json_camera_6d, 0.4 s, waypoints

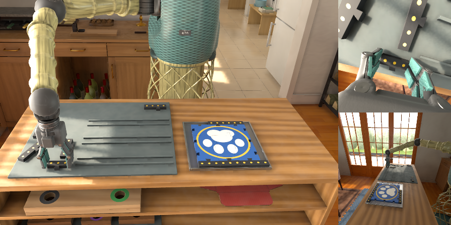R -379 164 1021, -3 85 53, 100 0 6, 70. Base. Camera 725, 2 -84 -53
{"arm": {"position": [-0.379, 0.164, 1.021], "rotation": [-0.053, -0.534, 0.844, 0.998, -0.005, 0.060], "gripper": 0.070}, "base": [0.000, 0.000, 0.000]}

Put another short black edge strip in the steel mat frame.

{"arm": {"position": [-0.379, 0.147, 1.010], "rotation": [-0.052, -0.524, 0.850, 0.998, -0.003, 0.059], "gripper": 0.061}, "base": [0.000, 0.000, 0.001]}
